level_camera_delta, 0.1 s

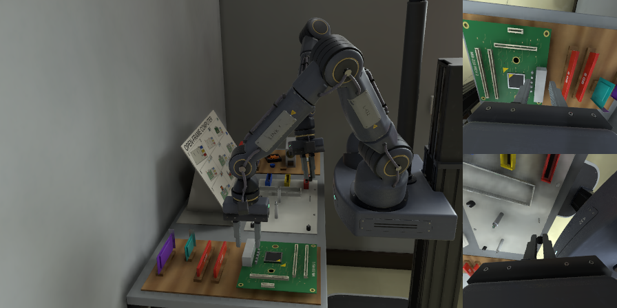R 232 586 1337, 7 94 -34, 98 0 19, 11. L 12 604 968, 1 100 0, -98 1 18, 38. Base. Camera 679, -2 35 94, 100 5 0

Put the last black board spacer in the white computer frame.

R499525501500500500489 L500500500 B500500500
